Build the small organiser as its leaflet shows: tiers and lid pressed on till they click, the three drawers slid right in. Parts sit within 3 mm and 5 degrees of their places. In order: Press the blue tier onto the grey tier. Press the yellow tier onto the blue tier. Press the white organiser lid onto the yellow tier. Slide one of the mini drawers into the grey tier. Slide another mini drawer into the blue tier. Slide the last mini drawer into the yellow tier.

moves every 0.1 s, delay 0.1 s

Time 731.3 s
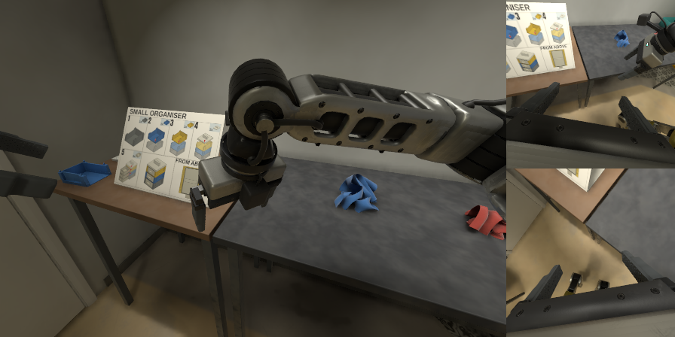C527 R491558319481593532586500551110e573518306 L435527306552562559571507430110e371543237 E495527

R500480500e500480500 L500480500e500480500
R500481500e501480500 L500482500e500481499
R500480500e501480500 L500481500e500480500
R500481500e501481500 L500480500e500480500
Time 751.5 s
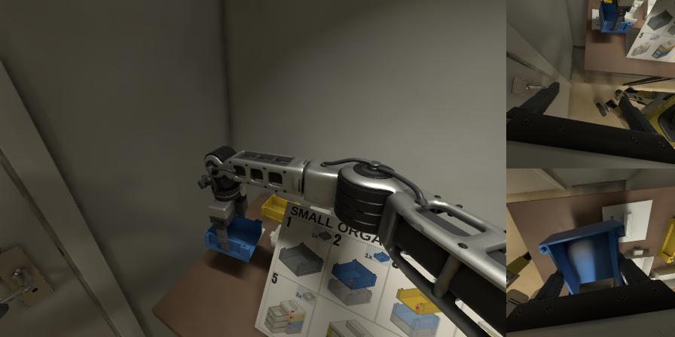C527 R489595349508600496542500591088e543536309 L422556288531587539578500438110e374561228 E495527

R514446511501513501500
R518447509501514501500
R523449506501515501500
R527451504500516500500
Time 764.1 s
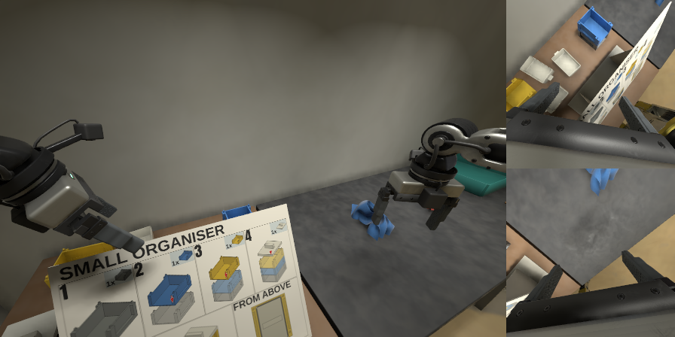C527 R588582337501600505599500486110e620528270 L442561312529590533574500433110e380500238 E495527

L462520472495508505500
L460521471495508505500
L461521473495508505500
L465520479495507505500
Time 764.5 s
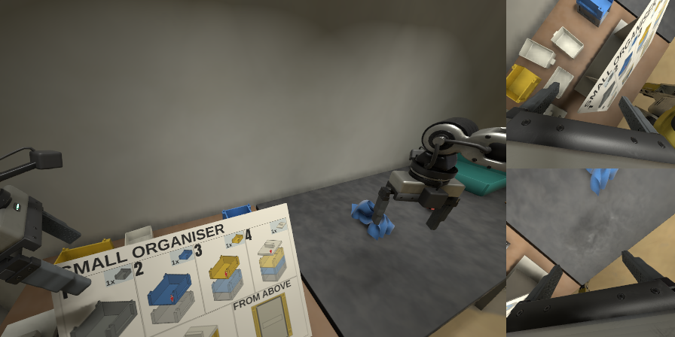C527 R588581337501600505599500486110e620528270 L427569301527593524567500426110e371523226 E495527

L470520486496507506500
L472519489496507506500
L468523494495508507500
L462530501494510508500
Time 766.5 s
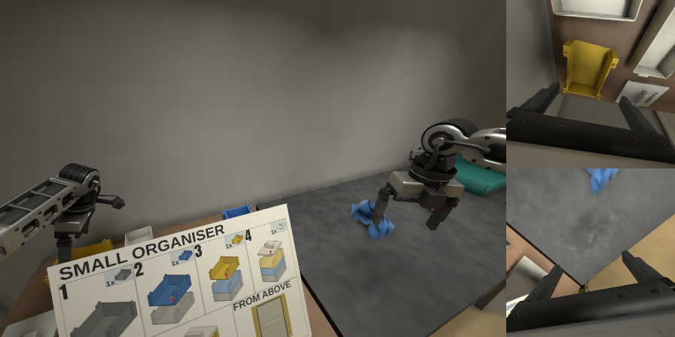C527 R588582337501600505599500486110e620528270 L377609347464592486534499406110e401559283 E495527

hold
hold
hold
hold
hold
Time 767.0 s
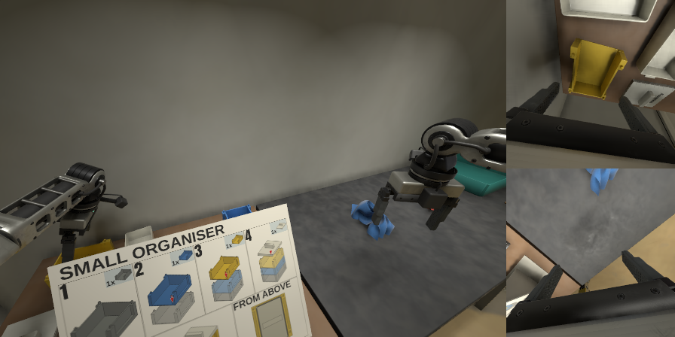C527 R588582337501600505599500486110e620528270 L377610348463592486534500406110e401559283 E495527

L498513499
L495526498500501500500
L493531498
L494529499500501500500
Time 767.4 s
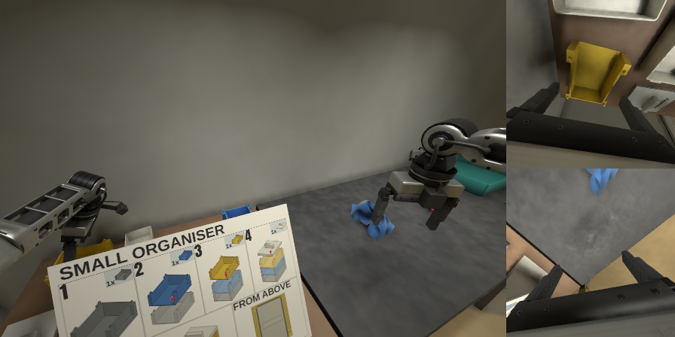C527 R588582337501600505599500486110e620528270 L375618347463592486534500406110e403561283 E495527

L495527498
L496523498
L497515499
L499508500
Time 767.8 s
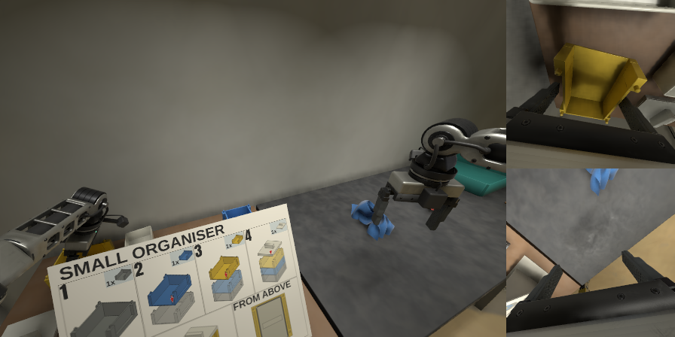C527 R588582337501600505599500486110e620528270 L373628346463592486533499406110e406564284 E495527

hold
hold
hold
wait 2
L500500500500500500460
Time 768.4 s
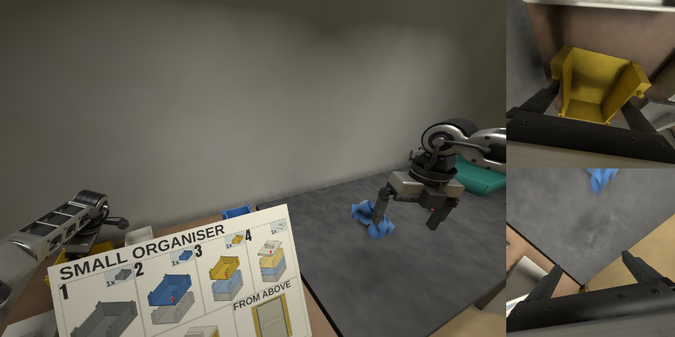C527 R588582337501600505599500486110e620528270 L373628347463592487533500406110e406564284 E495527

L500500500500500500460
L500500500500500500460
L500500500500500500490
L500492500500500500490
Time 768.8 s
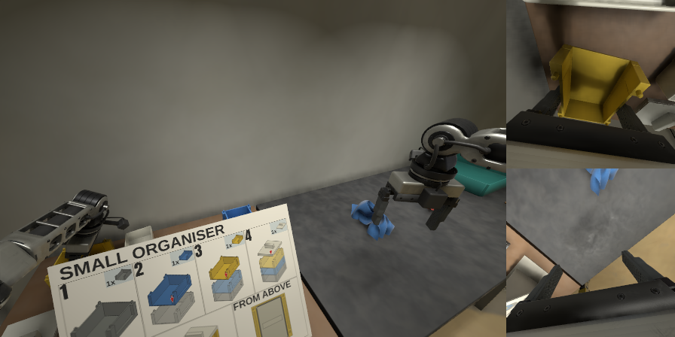C527 R588582337501600505599500486110e620528270 L373628347463592487533500406087e406564284 E495527

L500478500500500500490
L505466500500503500500
L514461500500507500500
L524462501500512500500
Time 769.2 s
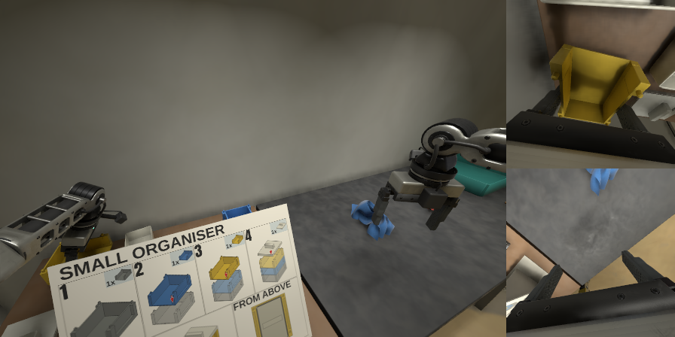C527 R588582337501600505599500486110e620528270 L375618347462592488530500405087e400561281 E495527

L531467501500517500500
L535471501500519500500e488492493
L537472501499519499500e492490497
L537472501499519499500
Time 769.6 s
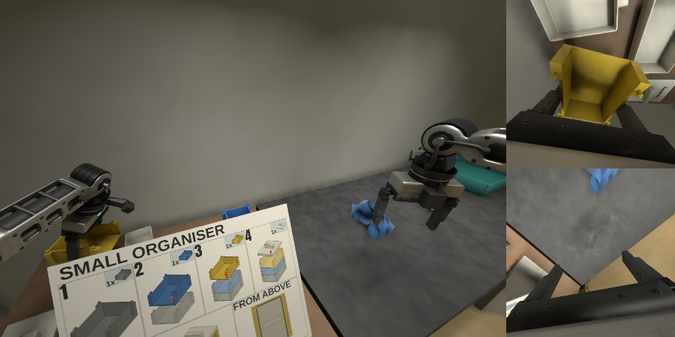C527 R588582337501600505599500486110e620528270 L388604347460592498505501400087e394558277 E495527

L537472501499520500500e497488501
L537472501500520500500e498484504
L537471501500519499500e499480506
L538472501500519499500e501481507
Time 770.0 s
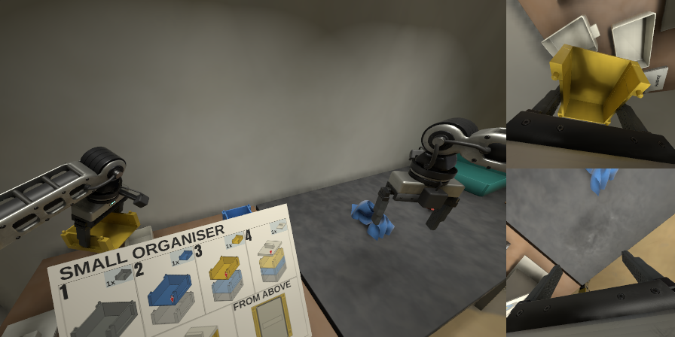C527 R588582337501600505599500486110e620528270 L404592347461592510476500403087e393552278 E495527

L538472502500519500500e504480509
L539472502499519500500e505476509
L540472502499519499500e507473510
Re500500500 L543472503500520499500e510471511
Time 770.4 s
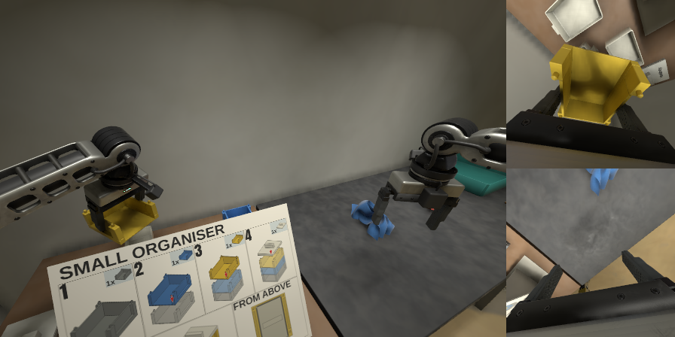C527 R588582337501600505599500486110e620528270 L420580348466592520450500414087e395542282 E495527

Re500501500 L544472504500519499500e514474512
L547475507499517499500e520475515
L549480511499515499500e528480519
L547496517500513500500e529492518
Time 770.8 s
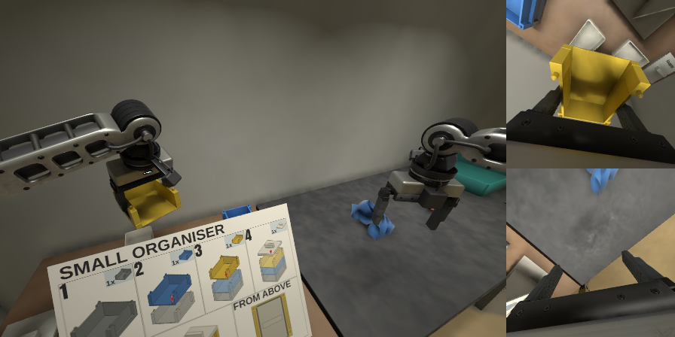C527 R588582337501600505599500486110e620528270 L440568350473592527428500430087e404531289 E495527

L539518522500513500500
L528538523500514500500
L517547522501516500500
L510546518502516500500
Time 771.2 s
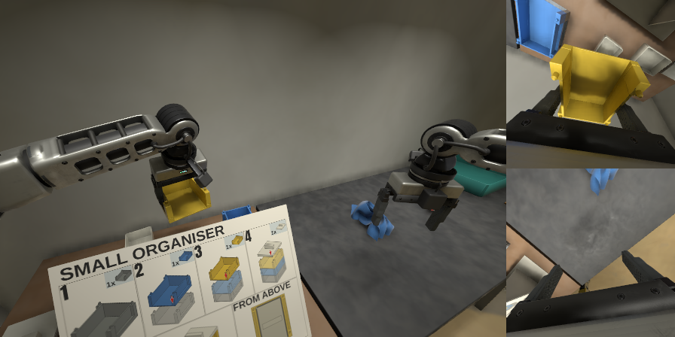C527 R588582337501600505599500486110e620528270 L455578359479593531416499446087e413537294 E495527

L507538513502513500500
L504526508501509500500
L502514505501505500500
L500505502
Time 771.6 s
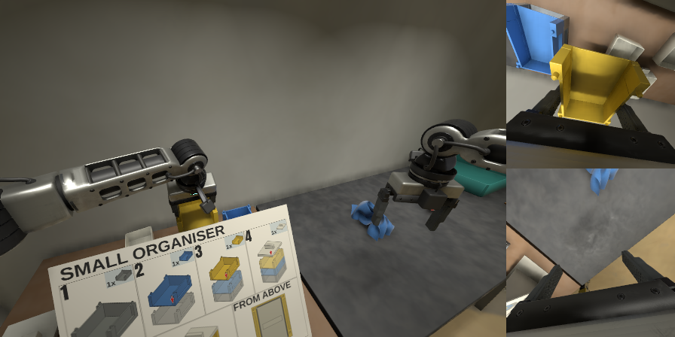C527 R588582337501600505599500486110e620528270 L458592364485592536408500462087e414542294 E495527

hold
L500500500500500500500
hold
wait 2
L513502505
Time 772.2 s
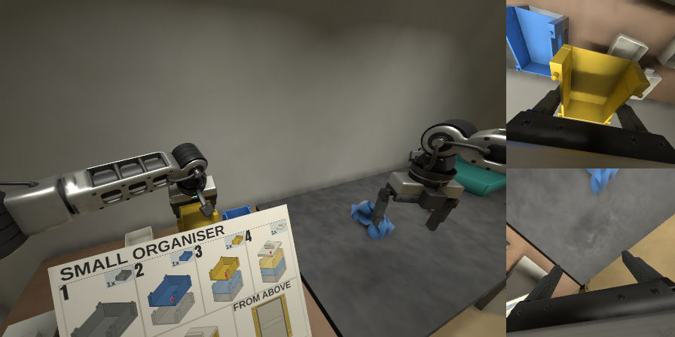C527 R588582337501600505599500486110e620528270 L458593364485592537407500462087e414543294 E495527

L528504510
L542506515
L549507517500501500500
L550507518
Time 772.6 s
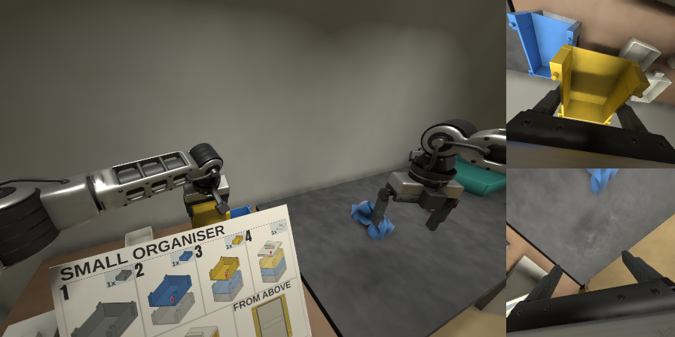C527 R588582337501600505599500486110e620528270 L471595369485592536407500462087e431543299 E495527

L546506517
L535508512
L523510508501501500500
L510513505
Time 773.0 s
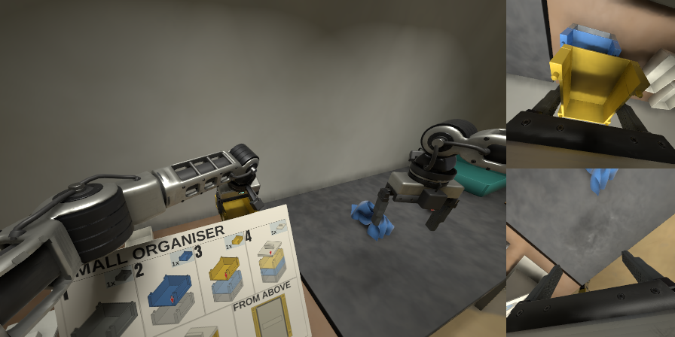C527 R588582337501600505599500486110e620528270 L488599375485592536407499463087e451545300 E495527

L503515502
L500513500
L501508500
L500506499
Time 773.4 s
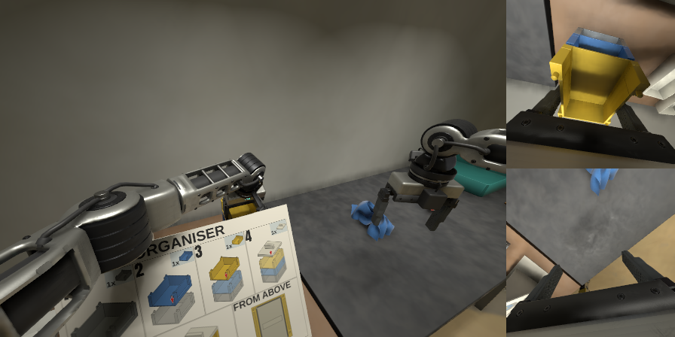C527 R588582337501600505599500486110e620528270 L490604376485592537407500464087e453547300 E495527

L500507499
L500508500
L500511500
L500514500
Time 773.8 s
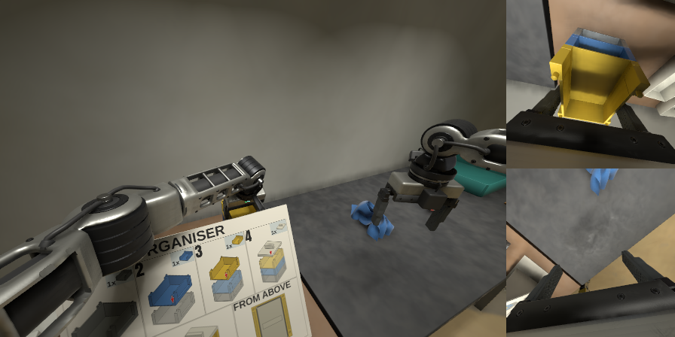C527 R588582338501600505599500486110e620528271 L490606376485592537407500464087e454548300 E495527

L500517500
L500518499
L500519499
hold
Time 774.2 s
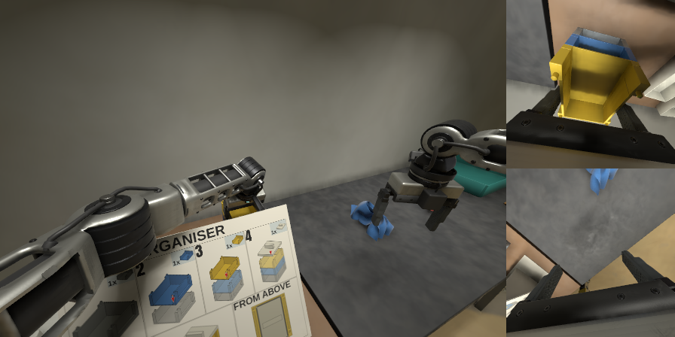C527 R588582338501600505599500486110e620528271 L490606377485591538407500464087e454548300 E495527

L500518499
L500511499
L500505499
L500503499
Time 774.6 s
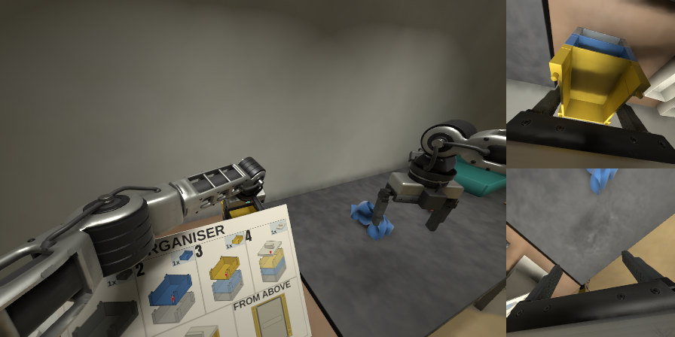C527 R588582337501600505599500486110e620528270 L490606376485591538407500464087e453548300 E495527

hold
hold
hold
hold
L501503499498500500523
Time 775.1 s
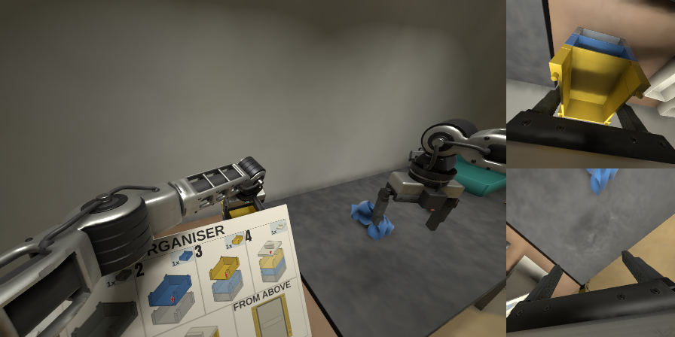C527 R588582338501600505599500486110e620528270 L490606376485591538407500464087e453548300 E495527

hold
hold
hold
L500492498
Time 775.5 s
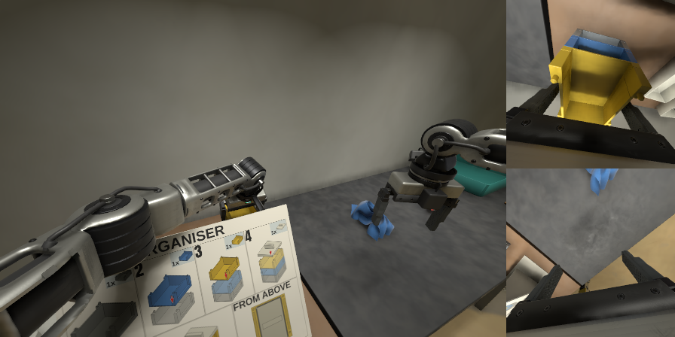C527 R588582337501600505599500486110e620528270 L490607376485592536407499464110e454548299 E495527

L501479496
L501466494500499499500
L499459493498498499500
L491463496495496498500
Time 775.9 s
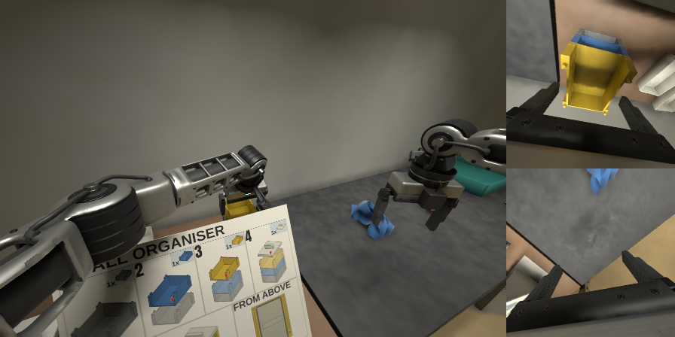C527 R588582337501600505599500486110e620528270 L490594374485592536407500462110e450541301 E495527

L481475501490492496500
L472487503488488494500
L470494499489485494500
L469499495491484495500
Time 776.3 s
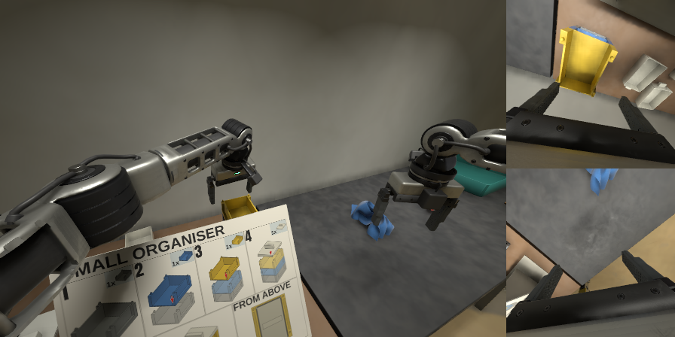C527 R588582337501600505599500486110e620528270 L480586373488597519415500448110e451537301 E495527

L469501492493483495500
L470503489495481495500
L470505487496481496500
L471505485496481497500e467512497
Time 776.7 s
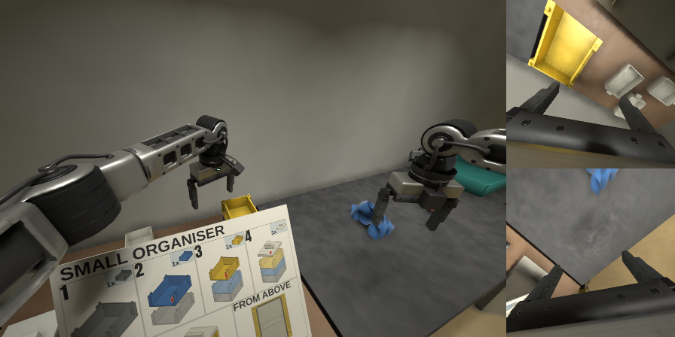C527 R588582337501600505599500486110e620528270 L467587369492599508432500427110e439538301 E495527

L472505485497481497500e466511495
L472505485497481497500e466509492
L473505484498481496500
L474506483498481496500
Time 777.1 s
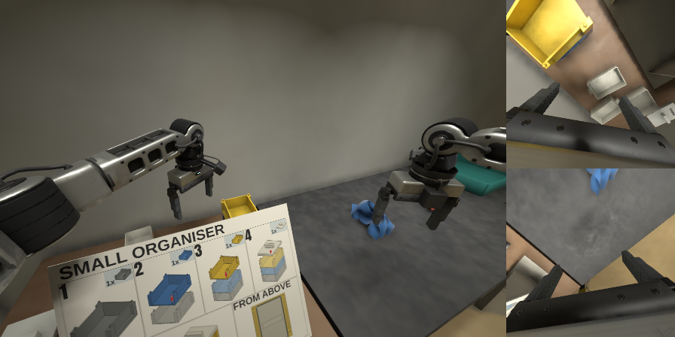C527 R588582337501600505599500486110e620528270 L455589363496600503455500411110e424542298 E495527

L475507483498481497500
L477505483498481497500
L478505483499481496500
L477506483499481496500
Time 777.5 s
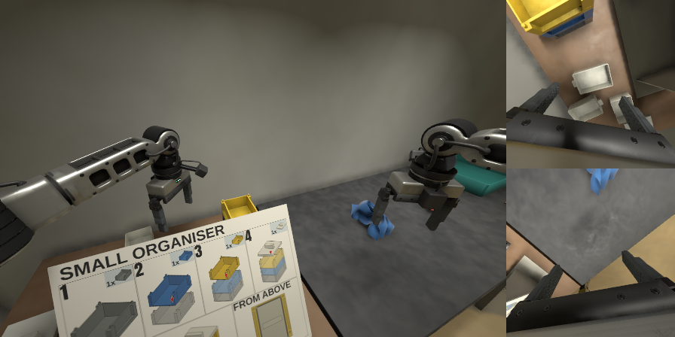C527 R588582337501600505599500486110e620528270 L445591355500600500482500402110e411546292 E495527

L478506482499481496500
L479506482500481497500
L479506483500481497500
L479506483500481497500
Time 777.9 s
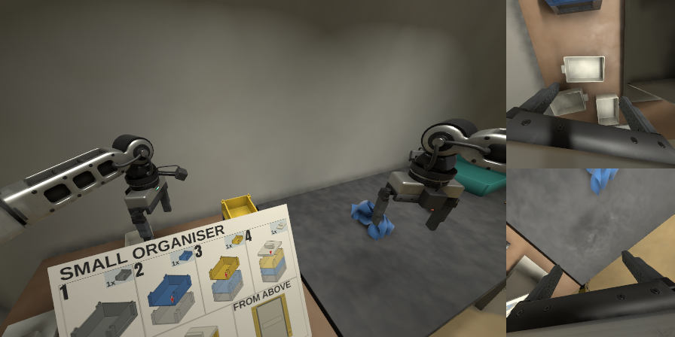C527 R588582337501600505599500486110e620528270 L436594348506600501511500401110e399549284 E495527

L480505482500481496500
L481505482501481496500
L480506482501481497500
L485505487501485498500
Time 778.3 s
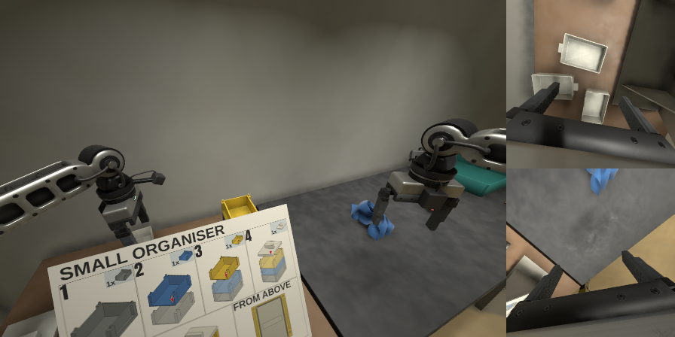C527 R588582337501600505599500486110e620528270 L427596340510599504539500408110e389551274 E495527

L493502494500493499500
L499500499
hold
hold
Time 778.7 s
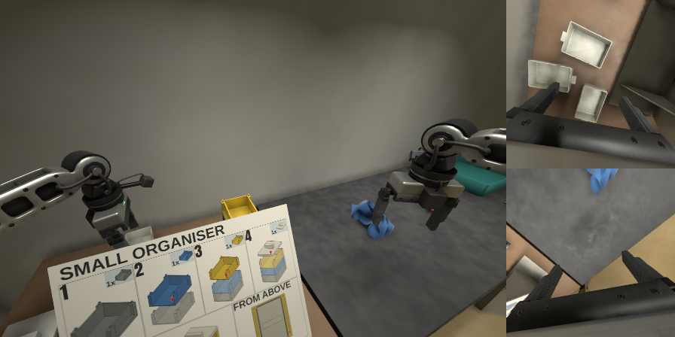C527 R588582337501600505599500486110e620528270 L425597339511599505545500411110e387552272 E495527

hold
L492503493501492499500
L484505485501484498500
L479506481502481497500
L480506482502481497500
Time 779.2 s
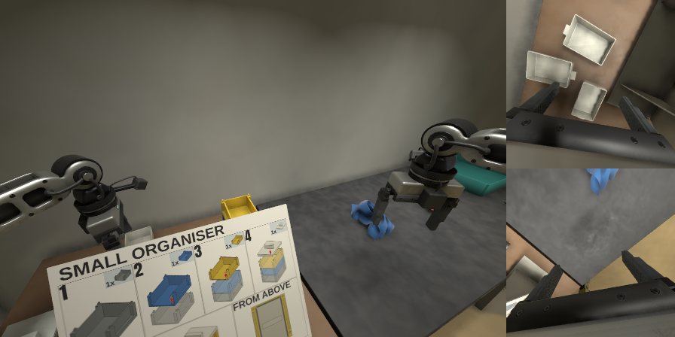C527 R588582337501600505599500486110e620528270 L421598335512599508558500418110e382552264 E495527

L481506483502480497500
L482505483502480498500
L481505482502481498500
L481506482503481498500
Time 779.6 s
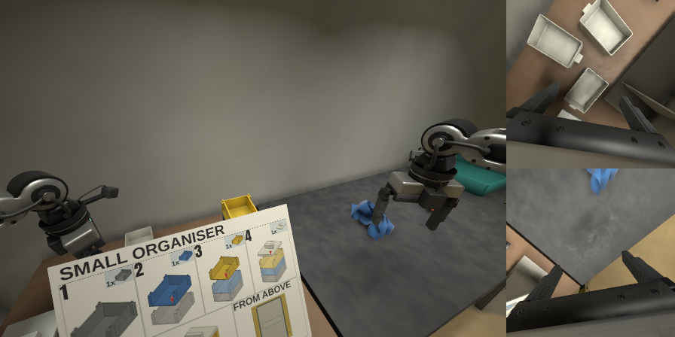C527 R588582337501600505599500486110e620528270 L412601327512598515579500439110e375550252 E495527

L481506482503481498500
L480506482503481498500
L480505482503481499500
L480505482503481499500
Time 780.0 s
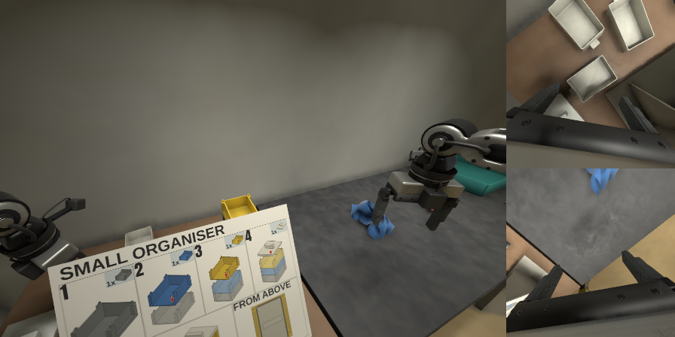C527 R588582337501600505599500486110e620528270 L404603319509597523593500464110e371546239 E495527

L480506482503481499500
L480506482503481500500
L480506482503481500500
L480506482503481500500
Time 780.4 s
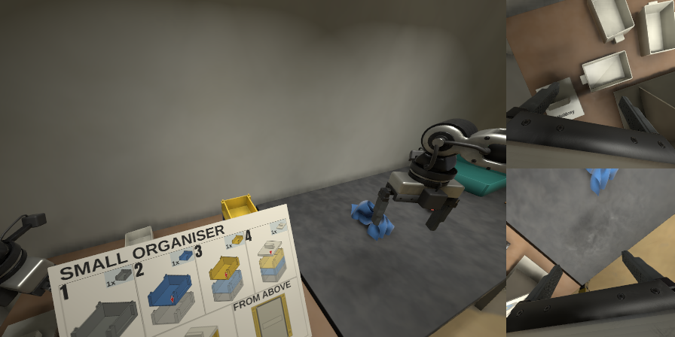C527 R588582337501600505599500486110e620528270 L395606312502596529600500491110e370539228 E495527

L480506482503481500500
L480505482503481500500
L480505481503481501500
L480505482503482501500
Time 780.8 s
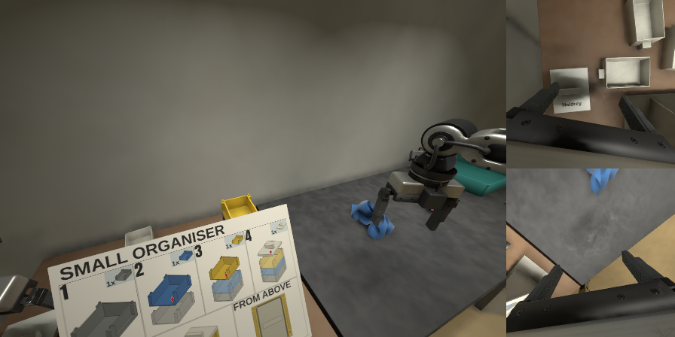C527 R588582337501600505599500486110e620528270 L386608304493594533598500520110e370533219 E495527

L483505485502485501500
L487504488502488501500
L493502493501493500500
L497501497500497500500
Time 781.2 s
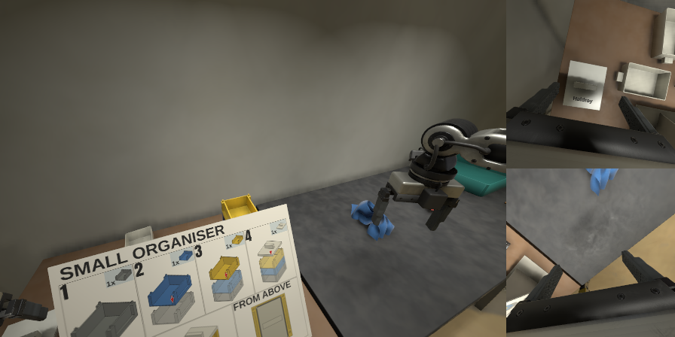C527 R588582337501600505599500486110e620528270 L380610298485593534592500540110e371529216 E495527

L498500499
hold
L500500500500500500500
hold
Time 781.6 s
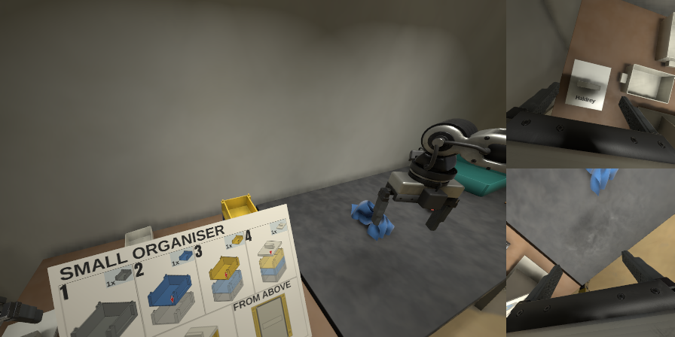C527 R588582337501600505599500486110e620528270 L379610297485593534591500541110e371529215 E495527

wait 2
L498513503500500500475
L496525505500501500500
L496530506
L497529505
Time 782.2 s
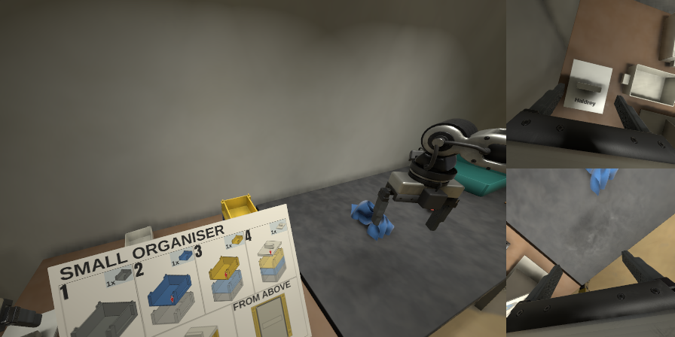C527 R588582337501600505599500486110e620528270 L378617299485593534591500541085e370533219 E495527

L498527505
L498523504
L499515503
L499508501
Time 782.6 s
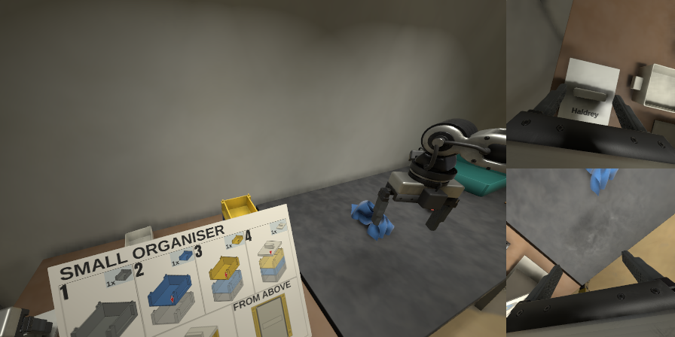C527 R588582337501600505599500486110e620528270 L377628301485593534591500541085e370538224 E495527

hold
hold
hold
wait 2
L500500500500500500460
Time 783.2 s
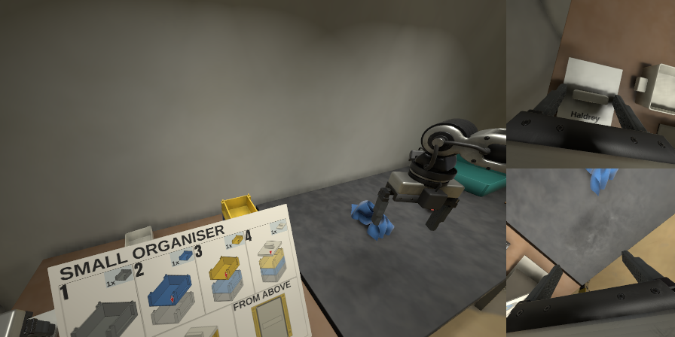C527 R588582337501600505599500486110e620528270 L377629301485593534591500541085e370538224 E495527

L500500500500500500460
L500500500500500500460
L500500500500500500490
L500492500500500500490
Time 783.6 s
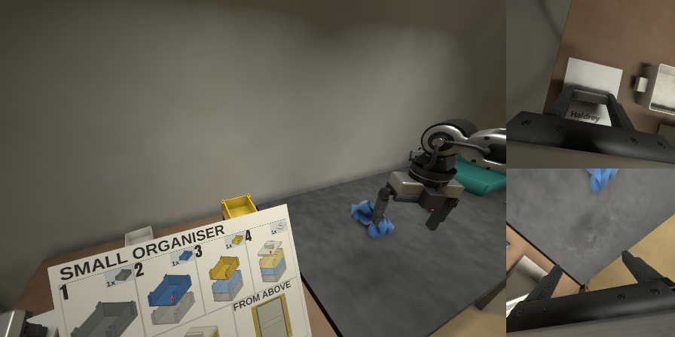C527 R588582337501600505599500486110e620528270 L377629301485593534591500541059e370538224 E495527

L500478500500500500490
L504466504500499500500
L512461512500497500500
L521461520499494500500
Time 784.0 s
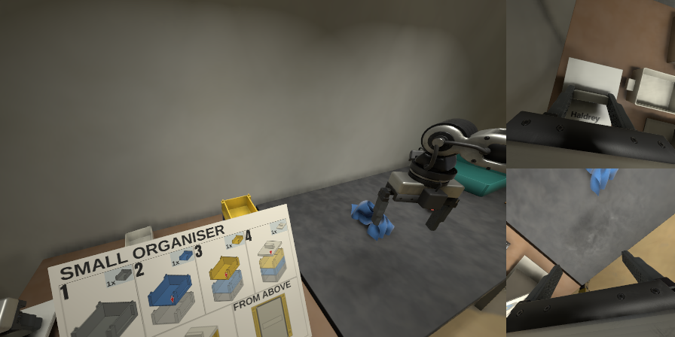C527 R588582337501600505599500486110e620528270 L379616303484593534590500543059e370535222 E495527

L529465528499491499500
L532468532499490499500
L533469533499490499500
L533468533499490500500e509520550
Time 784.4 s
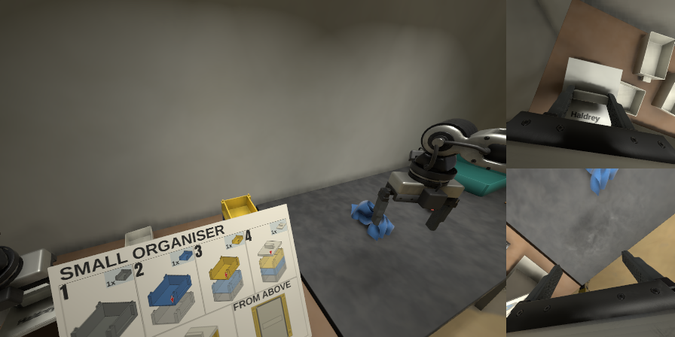C527 R588582337501600505599500486110e620528270 L393602316481594530584500555059e371545235 E495527

L534468533499490500500
L535469533499491500500
L536473532499492499500
L537475532500494500500
